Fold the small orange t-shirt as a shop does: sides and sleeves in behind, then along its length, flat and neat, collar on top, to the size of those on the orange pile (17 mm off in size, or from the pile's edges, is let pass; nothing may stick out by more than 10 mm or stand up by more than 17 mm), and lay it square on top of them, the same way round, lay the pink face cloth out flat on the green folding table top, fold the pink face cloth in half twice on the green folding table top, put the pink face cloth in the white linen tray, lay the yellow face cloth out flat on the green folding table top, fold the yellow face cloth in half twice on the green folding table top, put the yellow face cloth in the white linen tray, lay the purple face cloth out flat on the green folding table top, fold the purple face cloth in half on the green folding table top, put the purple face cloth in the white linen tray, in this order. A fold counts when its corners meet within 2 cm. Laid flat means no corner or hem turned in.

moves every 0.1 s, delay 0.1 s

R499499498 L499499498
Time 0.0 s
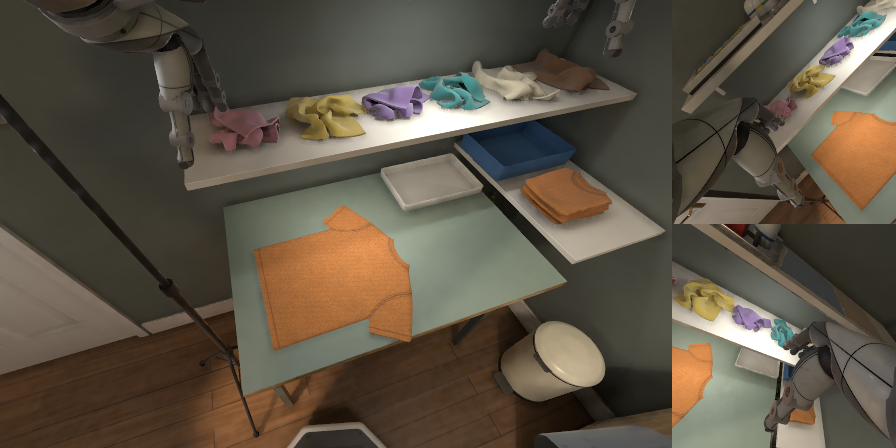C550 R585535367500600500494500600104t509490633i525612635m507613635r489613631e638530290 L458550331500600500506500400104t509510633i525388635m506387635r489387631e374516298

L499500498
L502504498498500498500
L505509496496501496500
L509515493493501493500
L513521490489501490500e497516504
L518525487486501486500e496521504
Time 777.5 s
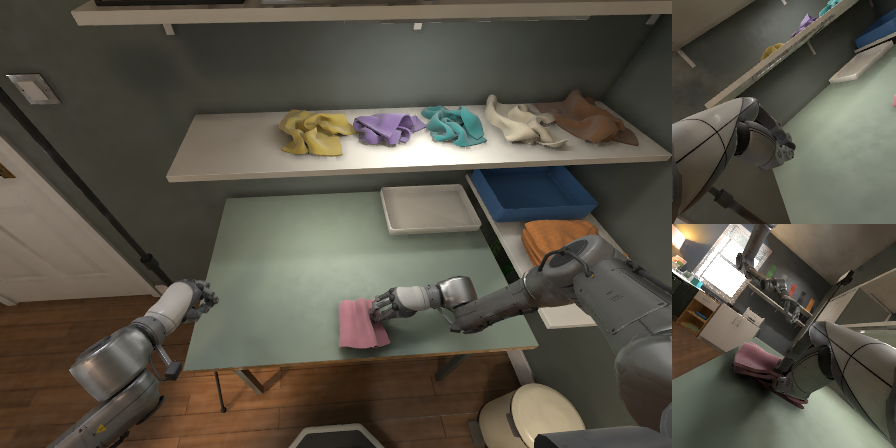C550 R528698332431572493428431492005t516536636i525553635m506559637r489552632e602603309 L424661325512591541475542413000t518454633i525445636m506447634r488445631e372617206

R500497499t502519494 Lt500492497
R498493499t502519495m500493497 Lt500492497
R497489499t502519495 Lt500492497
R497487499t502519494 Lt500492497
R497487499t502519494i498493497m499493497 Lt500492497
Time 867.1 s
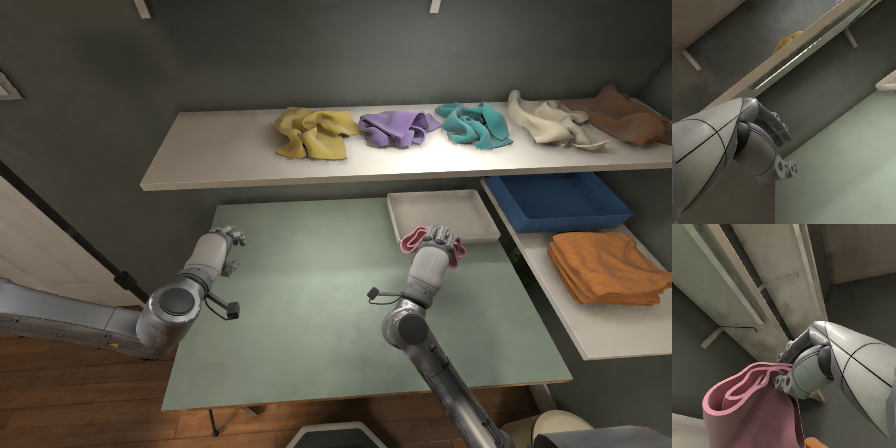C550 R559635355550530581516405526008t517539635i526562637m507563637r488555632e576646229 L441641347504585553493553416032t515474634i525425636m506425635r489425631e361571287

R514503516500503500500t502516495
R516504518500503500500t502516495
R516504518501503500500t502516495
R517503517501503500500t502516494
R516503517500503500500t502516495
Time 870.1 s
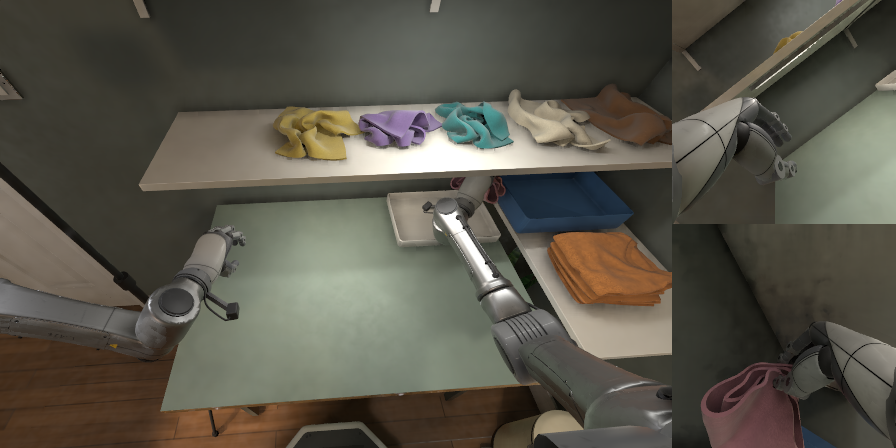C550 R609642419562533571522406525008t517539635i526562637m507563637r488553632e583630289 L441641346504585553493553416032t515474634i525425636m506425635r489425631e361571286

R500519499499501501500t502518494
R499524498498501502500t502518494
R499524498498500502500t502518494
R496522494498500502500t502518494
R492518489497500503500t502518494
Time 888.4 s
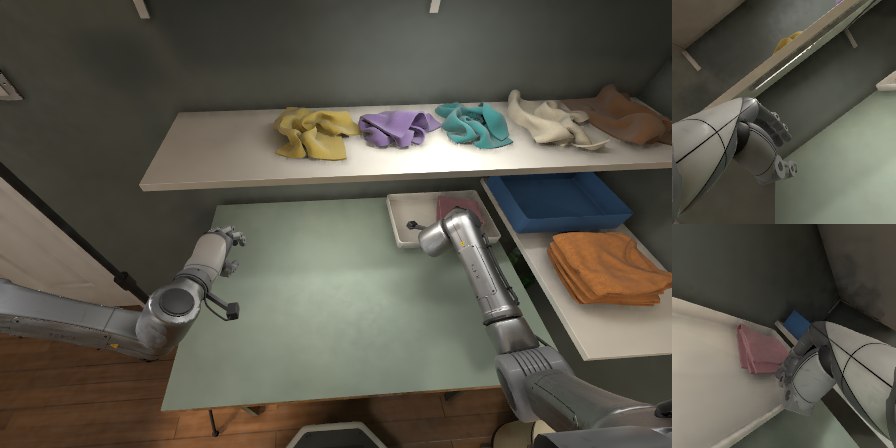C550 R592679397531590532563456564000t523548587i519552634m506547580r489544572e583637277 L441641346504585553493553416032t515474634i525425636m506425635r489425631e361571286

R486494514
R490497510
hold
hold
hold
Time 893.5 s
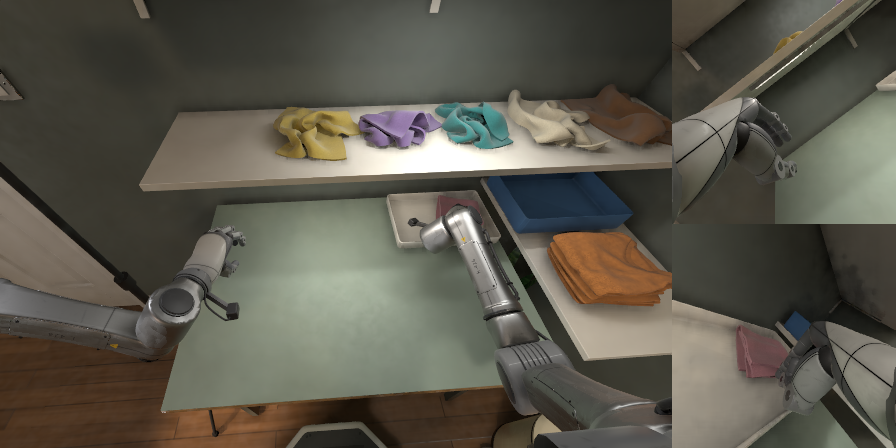C550 R593678399531590532563456564000t523548587i519552634m506547580r489544572e583636279 L441641346504585553493553416032t515474634i525425636m506425635r489425631e361571286

hold
hold
hold
Rt500500502i499503501
Rt498498519i499518504m500501512r500499505
Rt493481541i500533505m499510533r499501526
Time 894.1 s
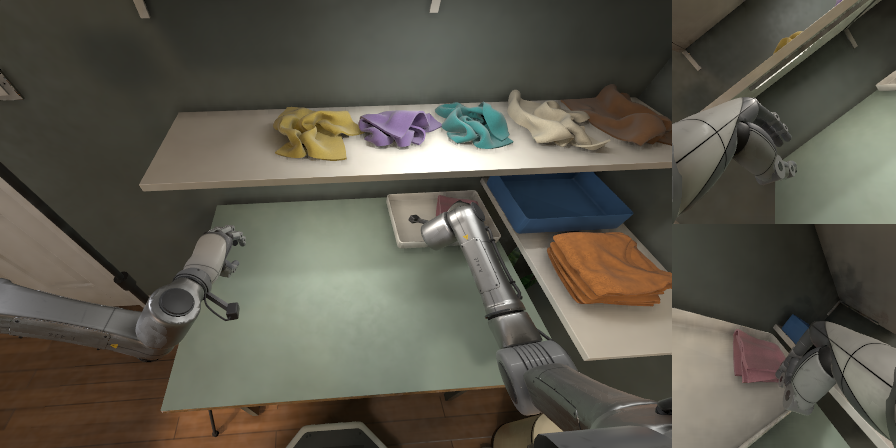C550 R593676399531590531563456564000t522548588i518554635m506547581r489544572e584636279 L441641346504585553493553416032t515474634i525425636m506425635r489425631e361571286

Rt489457543i502548500m499540549r498529553
Rt489447525i505542497m500556540r498559551
Rt493463506i504525496m501546518r501560529
Rt497483498i505515497m501526502r502534507
Rt499491498m501514500r501516498
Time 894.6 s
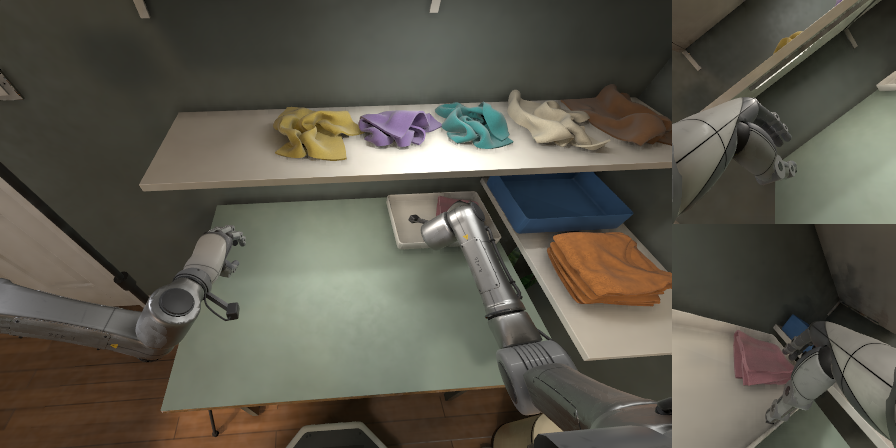C550 R593676399531590531563456564088t510497635i522604637m506599636r487595633e584636279 L441641346504585553493553416032t515474634i525425636m506425635r489425631e361571286

Rt499493498r500509498
Rt499494498
Rr500503500
hold
Rt500499500m500499500r500499500
R500496500t501507501i500498500m500496499r500496500
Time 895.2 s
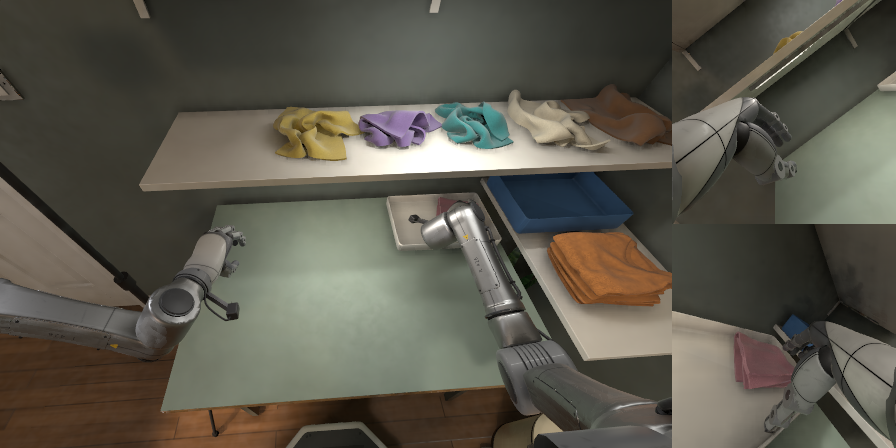C550 R593676399531590531563456564104t509489633i525611635m507613636r489613631e584636279 L441641346504585553493553416032t515474634i525425636m506425635r489425631e361571286

R500492502t502511501i500495500m500493499r500492500
R500491504t502513501i500492500m500491500r500491500
R500493504t502511500i500496498m500490500r500490500
R501496502500499500500t502510500i500497498m500489500r500490500
R501499501500498500500t502511500i500496499m500489500r500489500
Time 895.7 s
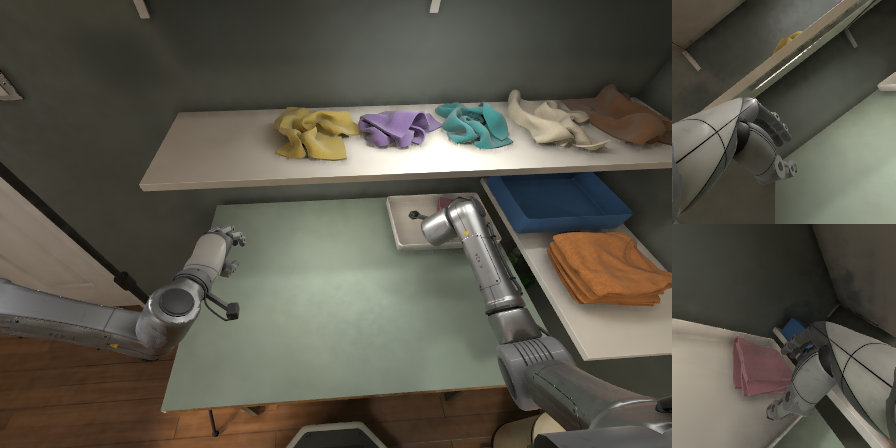C550 R593673400531590531563456564085t511501634i525601637m507604635r489604631e584635281 L441641346504585553493553416032t515474634i525425636m506425635r489425631e361571286

R500500500501497500500t502511500i500493500m500489500r500489500
R500500500501496500500t502511500i500491500m500489500r500489500
R500500500500495500500t502510500i500490500m500489500r500490500
R500500500500494500500t501509500i500490500m500489500r500490500
R501501500501493500500t501508500i500489500m500490500r500489500
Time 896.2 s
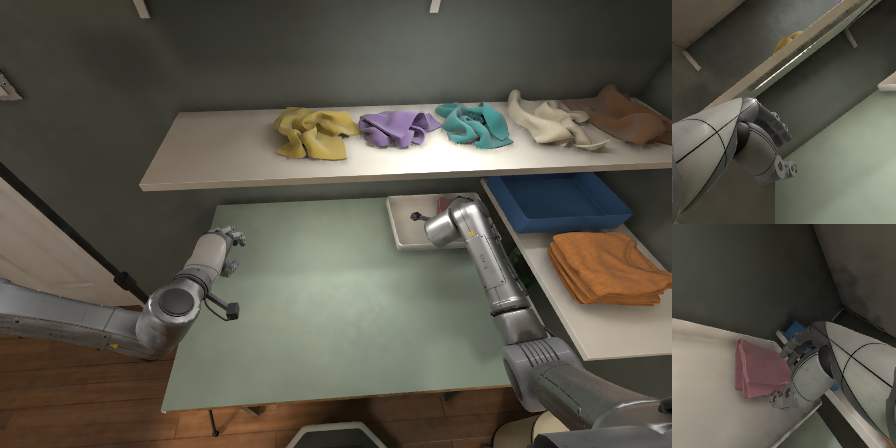C550 R593673401529590533559456567055t513518634i525592636m507586635r489586631e587635280 L441641346504585553493553416032t515474634i525425636m506425635r489425631e361571286

R501503499501492500500t501508500i500489500m500490500r500493500
R501504498501492500500t500501500i500489500m500495500r500495500
R501503498501492500500t500502500i500495500m500496500r500496500
R500502499501493500500t500502500i500495500
R500502499501495500500i500498500
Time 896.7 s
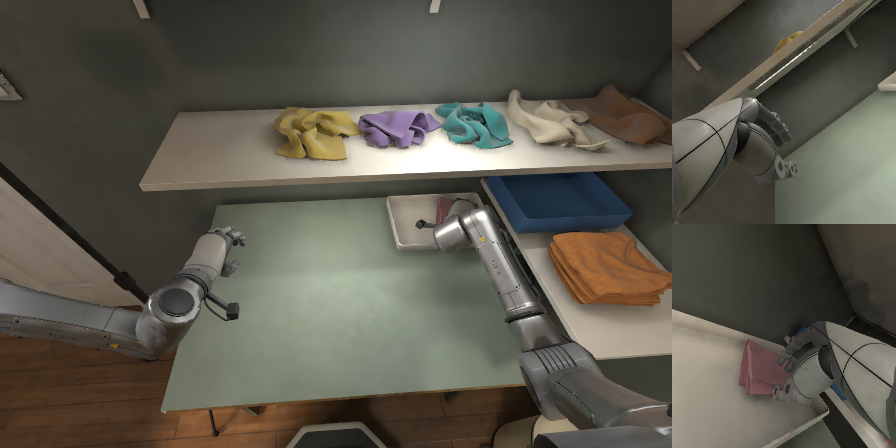C550 R593675401525589538549455575029t515528634i525574636m507572635r489573631e593634276 L441641346504585553493553416032t515474634i525425636m506425635r489425631e361571286

R501501499500497500500t500507498i500495498m500497499
Rt500501500i500499500m499500500
Rt500503500i500498500m500499500
Rt499497501i500501501m500502501
Rt500499500
R500501499t500498500m500501500
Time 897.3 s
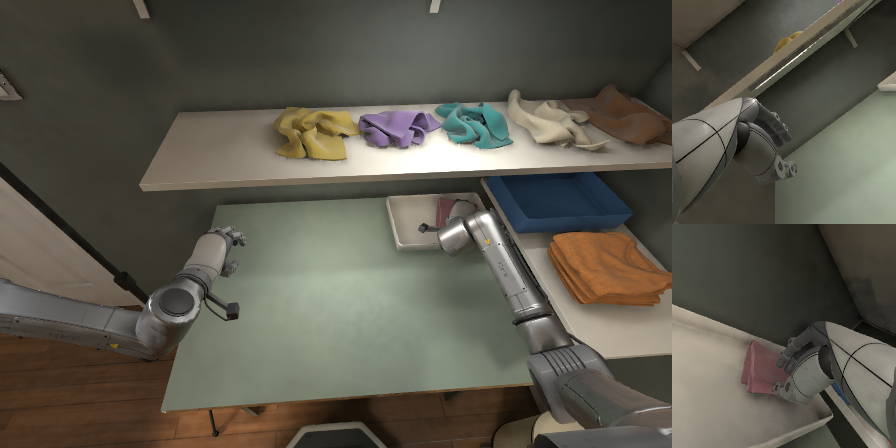C550 R593676402523589540544454577022t515532634i525570635m506570635r489571631e595633276 L441641346504585553493553416032t515474634i525425636m506425635r489425631e361571286

R500503499
R500506499
R500508499
R500509499
R500509499
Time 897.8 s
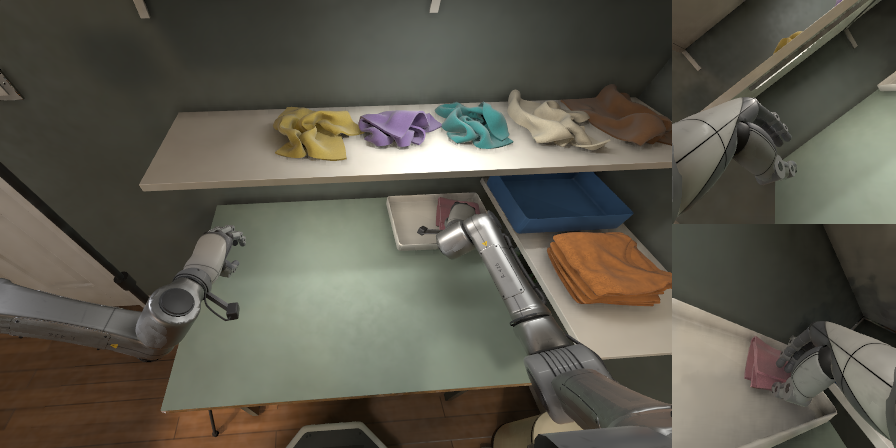C550 R593679402522589540544454577024t515531634i525570636m506571635r489571631e594633276 L441641346504585553493553416032t515474634i525425636m506425635r489425631e361571286

R500509499
R499509499
R500507500
R501505500
R500502501
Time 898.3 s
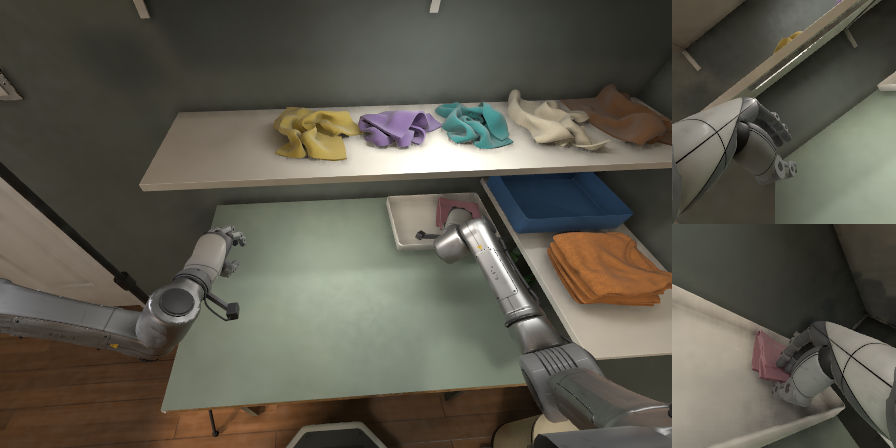C550 R593684402523589540544454577024t515530634i525570636m506571635r489571631e592634276 L441641346504585553493553416032t515474634i525425636m506425635r489425631e361571286

R500500502
R501500504t500500501
R501500505
R501500505t500499501
R501500504
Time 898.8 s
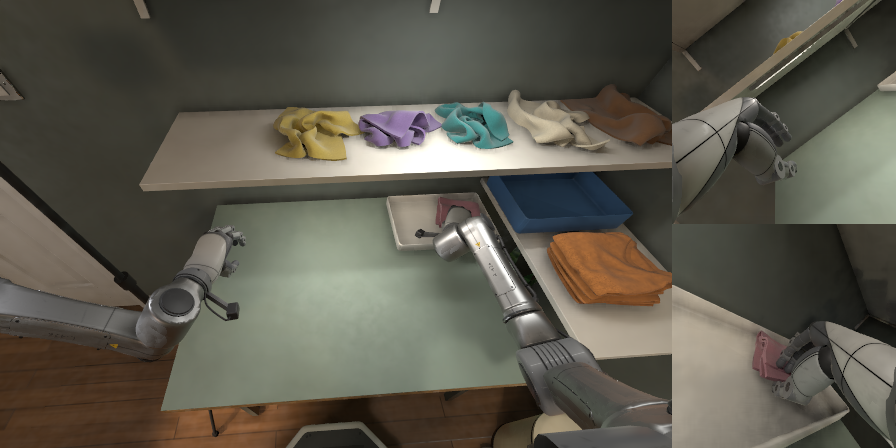C550 R593684404523589540544454577022t515532634i525570636m506570635r489571631e592633279 L441641346504585553493553416032t515474634i525425636m506425635r489425631e361571286

R501500504
R501500504t500498500
R501500504t500497500
R501500504
R501500504
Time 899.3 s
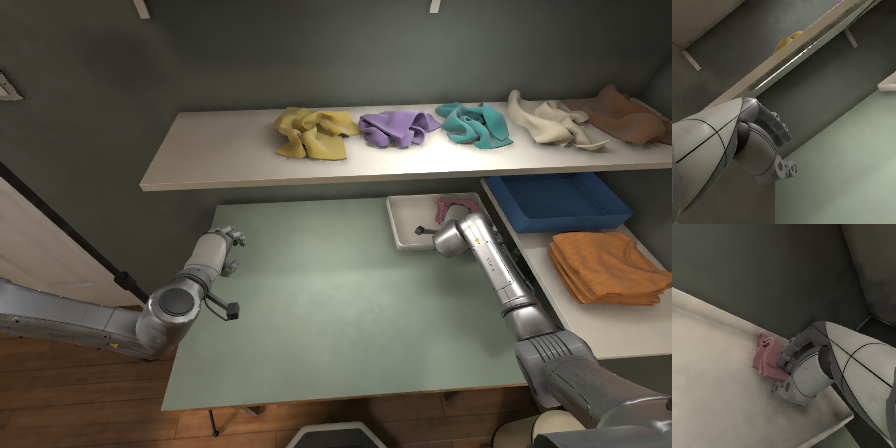C550 R593684407523589540544454577023t515531634i525570636m506570635r489571631e591632281 L441641346504585553493553416032t515474634i525425636m506425635r489425631e361571286

R501500504
R501500504
R501500503
R501500502
Rt500498501
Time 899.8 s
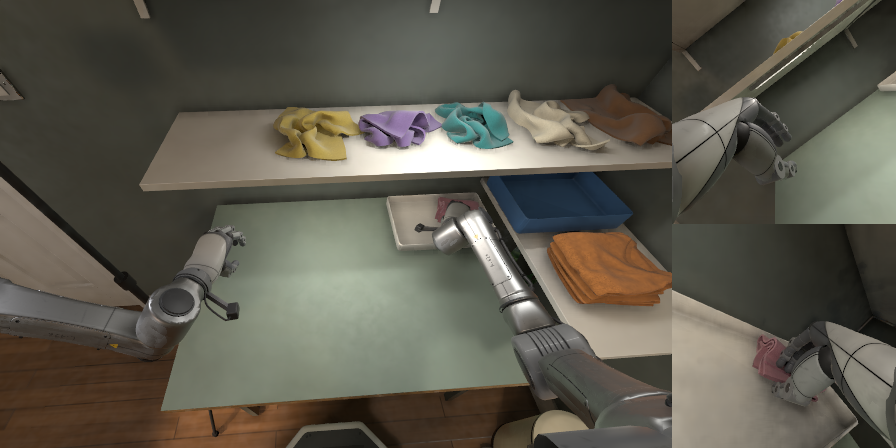C550 R594684409522589540544454578024t515531634i525570636m506570635r489571631e591631284 L441641346504585553493553416032t515474634i525425636m506425635r489425631e361571286

hold
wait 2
R500501498
R500501497
R500501495
R500500493
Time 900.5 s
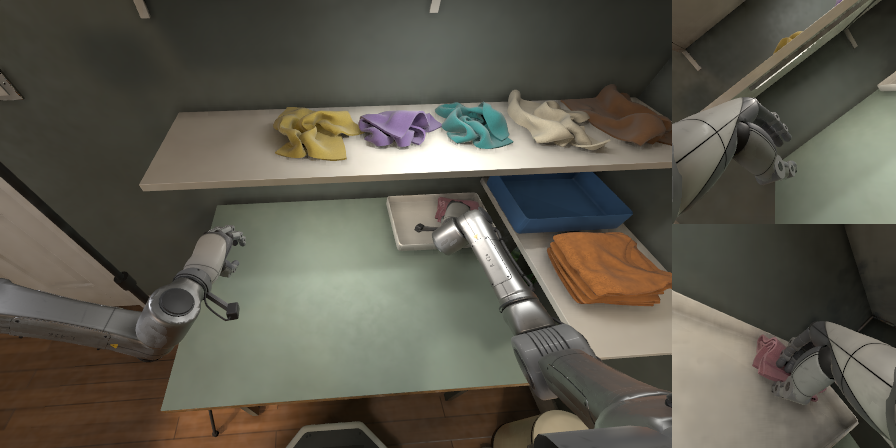C550 R594684409522589540544454577023t515532634i525571636m506571635r489571631e591631284 L441641346504585553493553416032t515474634i525425636m506425635r489425631e361571286

R500500492
R500500492
R500500492t499496500
R500500492
R500500492
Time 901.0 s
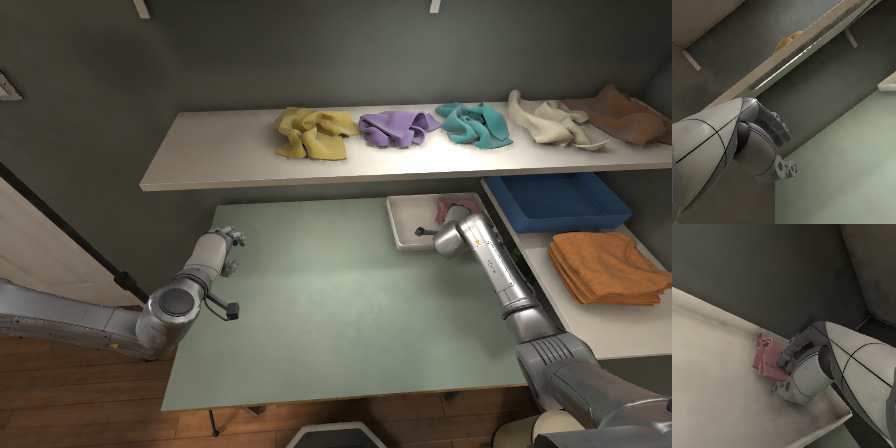C550 R593684405522589540544454577023t515531634i525571636m506571635r489571631e592632280 L441641346504585553493553416032t515474634i525425636m506425635r489425631e361571286

R500500493
R500500493
R500500494e497503496
R500500496
R500500497
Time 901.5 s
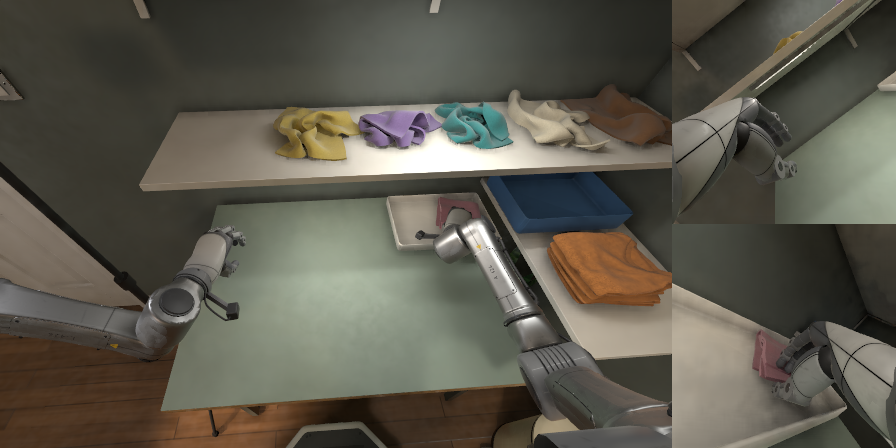C550 R593684402523589540544454577024t515531634i525571636m506571635r489571631e592634277 L441641346504585553493553416032t515474634i525425636m506425635r489425631e361571286

R500500497503500499500
R500500497505500497500
R500500497506500496500
R500500497507500496500t499497501
R500500498508500496500
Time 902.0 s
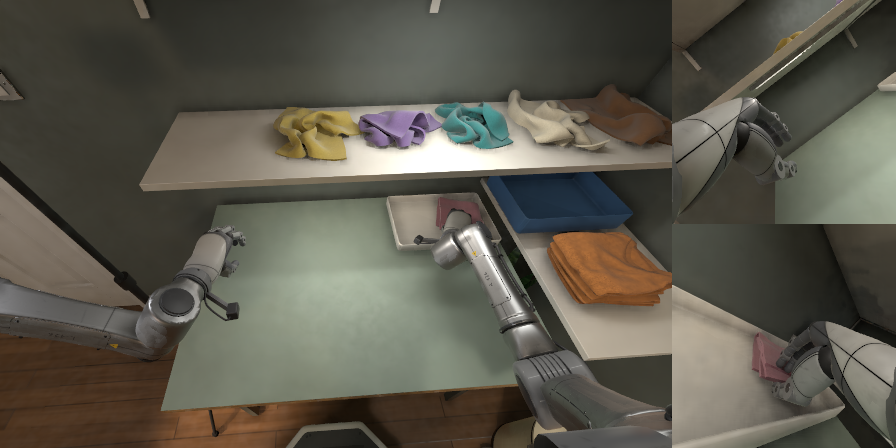C550 R593684402526585546541447574024t515531634i525571636m506571635r489571631e590636274 L441641346504585553493553416032t515474634i525425636m506425635r489425631e361571286

R499500498507500496500
hold
R500500499502500499500
R501500499
hold
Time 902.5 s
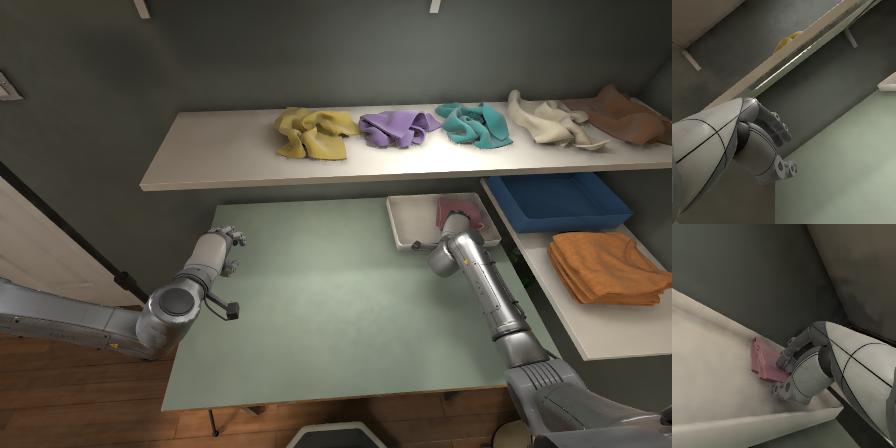C550 R593684402529580553539440570024t515530634i525571636m506571635r489571631e586638272 L441641346504585553493553416032t515474634i525425636m506425635r489425631e361571286

hold
R501500501
R501500503
R501500505
R501500505
R502500505t500498501
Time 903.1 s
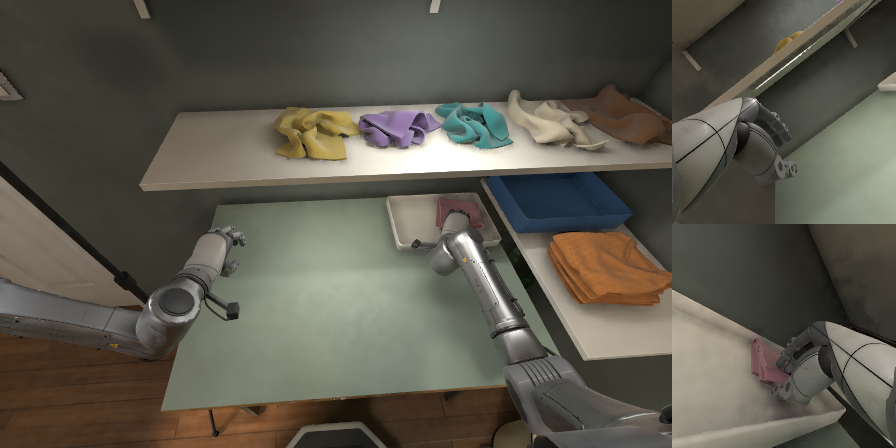C550 R593684403529580553539439570024t515530634i525571636m506571635r489571631e586638273 L441641346504585553493553416032t515474634i525425636m506425635r489425631e361571286

R502500505
R501500505
R501500505
R501500504t500497500
R502500504
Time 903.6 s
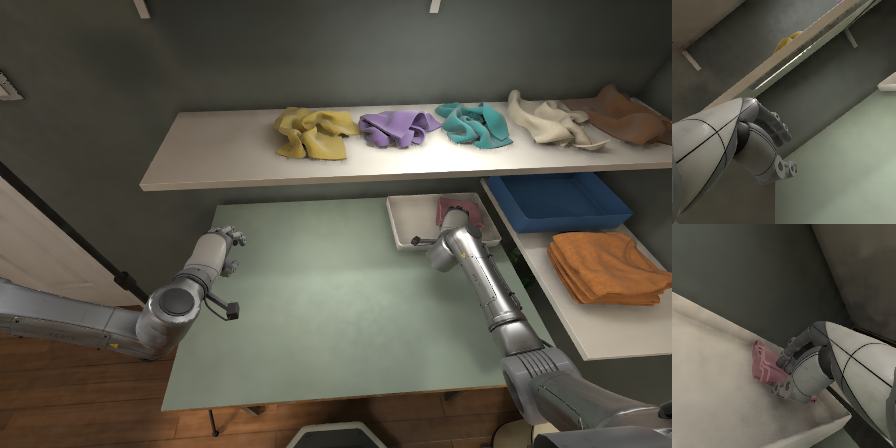C550 R593684406529580553539439570023t515531635i525571636m506571635r489571631e586637276 L441641346504585553493553416032t515474634i525425636m506425635r489425631e361571286

R502500504
R501500504
R501500504
R501500503
hold
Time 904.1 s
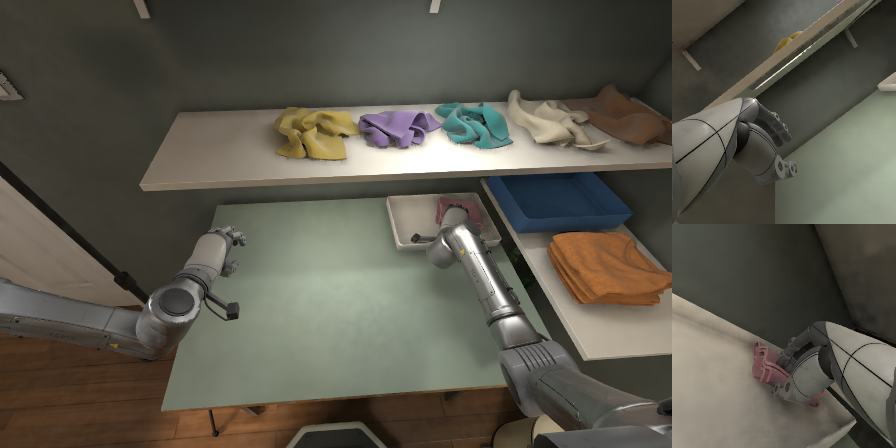C550 R593684408530580553539439569024t515531634i525571636m506571635r489571631e585636279 L441641346504585553493553416032t515474634i525425636m506425635r489425631e361571286

hold
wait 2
R500500497
R500500495
R500500494t500497500
R500500493
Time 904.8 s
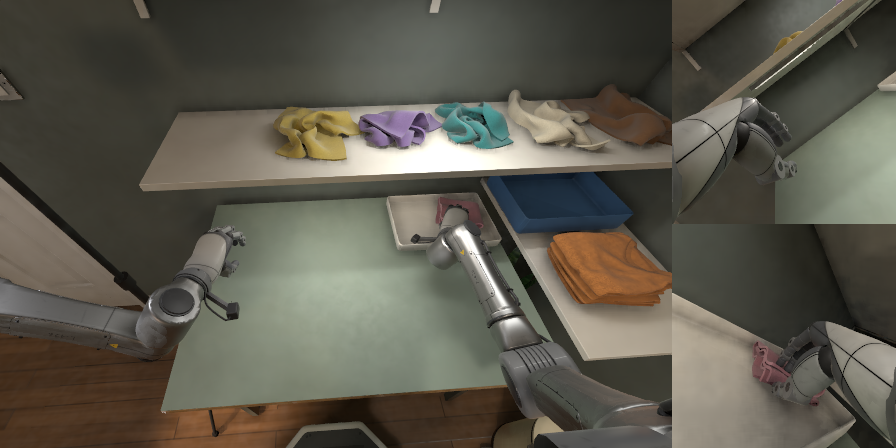C550 R593684407530580553539439569024t515531634i525571636m506571635r489571631e585636278 L441641346504585553493553416032t515474634i525425636m506425635r489425631e361571286

R500500492
R500499492
R500499493
R500500495
R500500496
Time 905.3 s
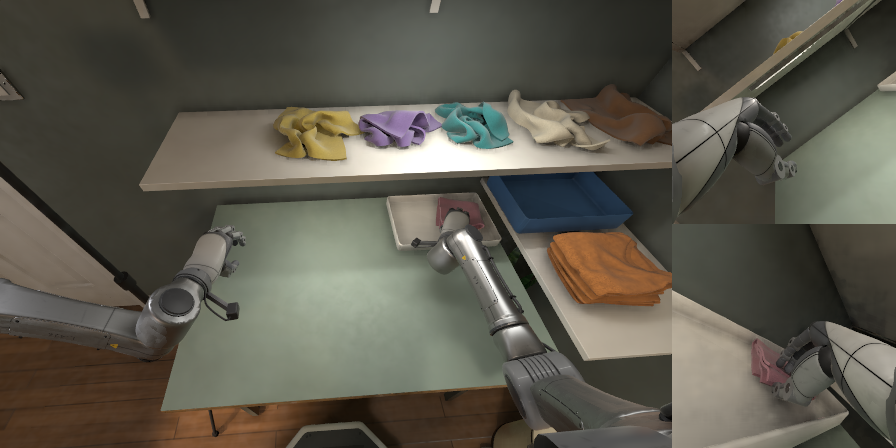C550 R593684404530580553539439569024t515531634i525571636m506571635r489571631e586637274 L441641346504585553493553416032t515474634i525425636m506425635r489425631e361571286

R501500498497500502500
R502500500494500503500
R502500501493500504500
R502500501493500504500t499496501
R502500499
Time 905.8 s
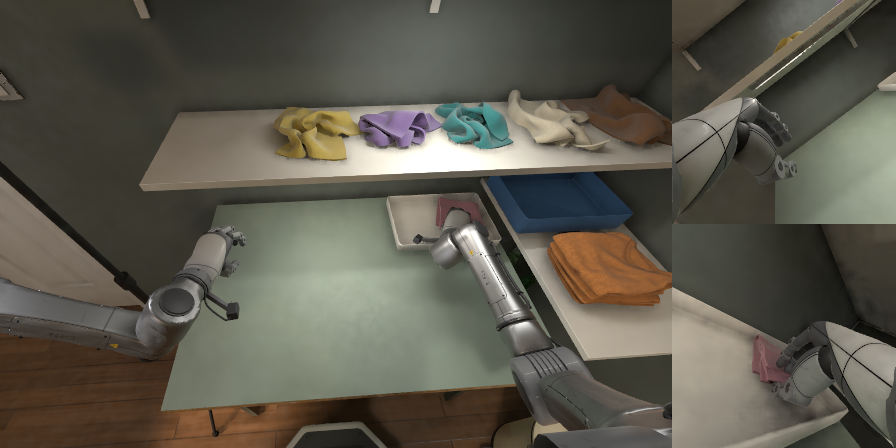C550 R593684404526585546542447574023t515531634i525571636m506571635r489571631e589636276 L441641346504585553493553416032t515474634i525425636m506425635r489425631e361571286

R504500498498500501500
R505500496
R506500496
R507501496t499496501
R507501495
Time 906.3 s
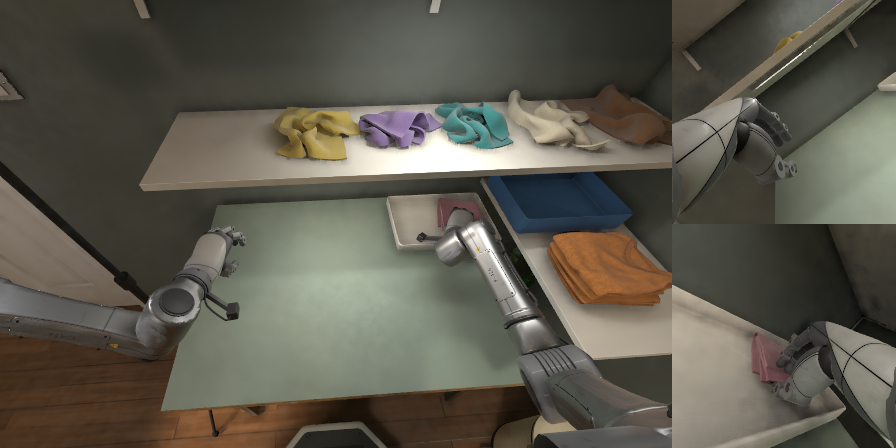C550 R595684403524587543542450576024t515531634i525571636m506571635r489571631e592634276 L441641346504585553493553416032t515474634i525425636m506425635r489425631e361571286

R507501495e500502496
R507501495
R507501495
R507500496t499495502
R507500496
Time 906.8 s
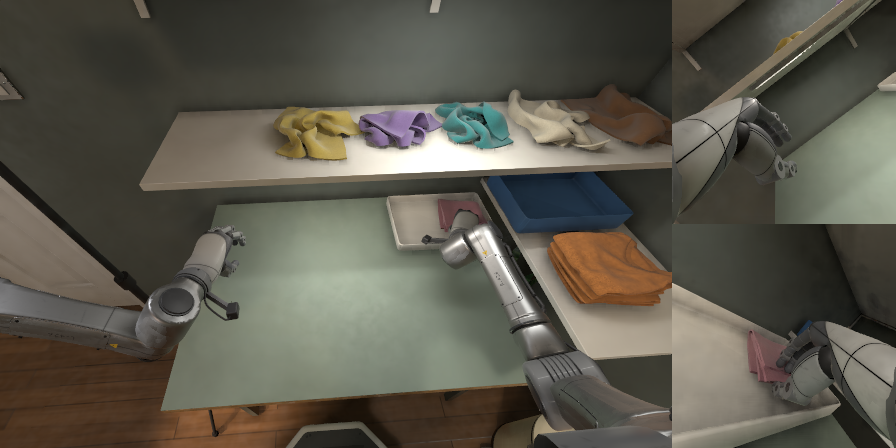C550 R598684401524587543543450576023t515532634i525571636m506571635r489571631e593635274 L441641346504585553493553416032t515474634i525425636m506425635r489425631e361571286

R506500497t499495501
R503499498
R501496498t499495500
R501491498
R501485499t500500499
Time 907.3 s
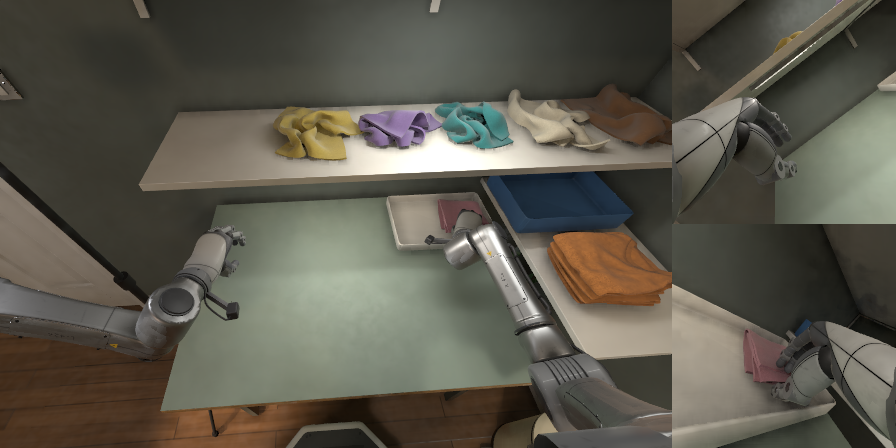C550 R599683400524587543542450576026t515528635i525571636m506571635r489571631e595634273 L441641346504585553493553416032t515474634i525425636m506425635r489425631e361571286

R500481499t501503499
R499480499501500500500t501504499
R496483495502501499500
R491486490504502498500
R486484484506503497500
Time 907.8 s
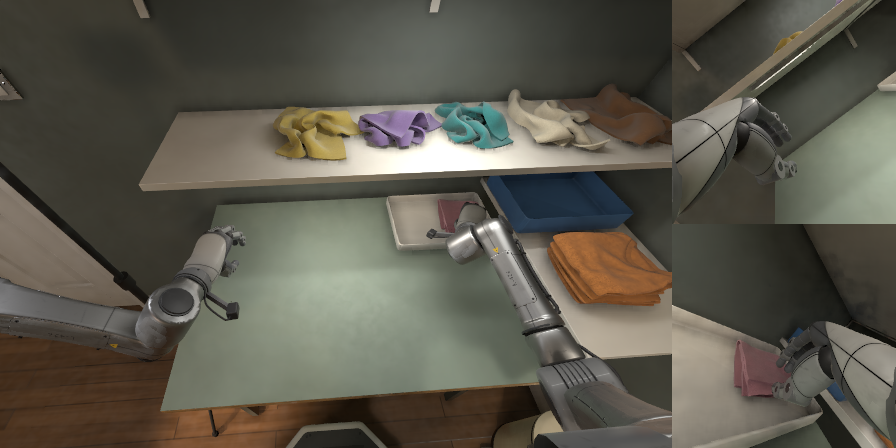C550 R599675399525586544543449575024t515530634i525571636m506571635r489571631e598634271 L441641346504585553493553416032t515474634i525425636m506425635r489425631e361571286

R483482480507504496500
R481482478507503495500
R481484477506501495500e484512478
R481485477506500496500e486510477
R482486476506499497500e489508477
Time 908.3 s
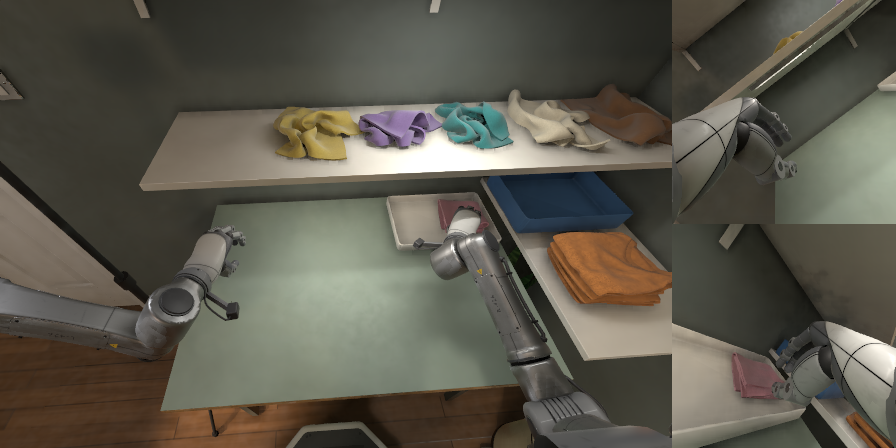C550 R589665388533578553541437566024t515531634i525571636m506571635r489571631e591640260 L441641346504585553493553416032t515474634i525425636m506425635r489425631e361571286

R482486476506498497500e492507476
R481487475506497497500e493506476
R482488474506496496500e494505474
R482489475506495497500
R483490477505495497500
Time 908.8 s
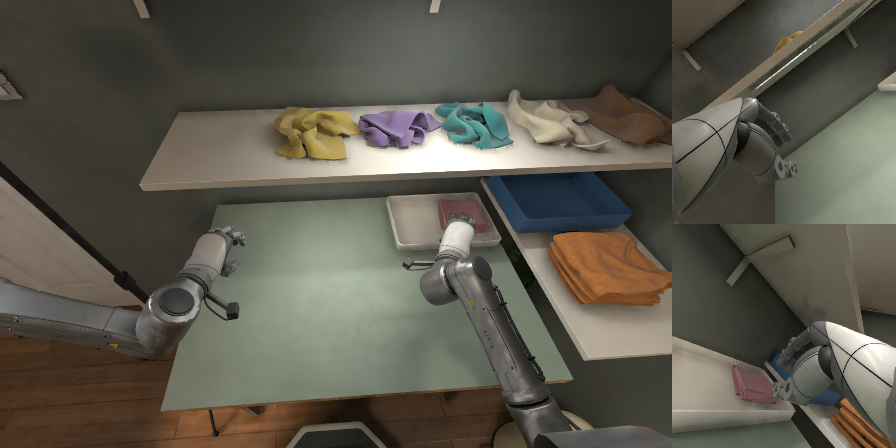C550 R579657375535569563534428560024t515531634i525571636m506571635r489571631e587644245 L441641346504585553493553416032t515474634i525425636m506425635r489425631e361571286

R486493479504495498500
R490495483503496499500
R492496488502497499500
R496498493501498499500
hold
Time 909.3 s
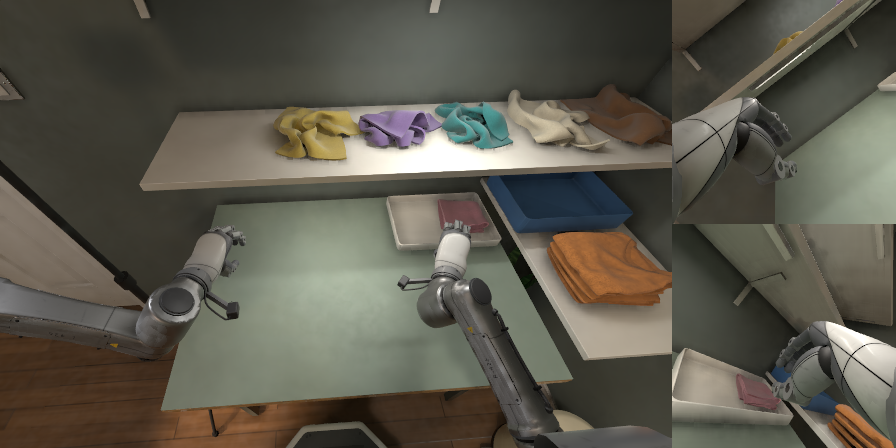C550 R573654367532565569527424558024t515531634i525571636m506571635r489571631e587644235 L441641347504585553493553416032t515474634i525425636m506425635r489425631e361571287

hold
hold
B496500500
B483500500
B468500500
B458500500
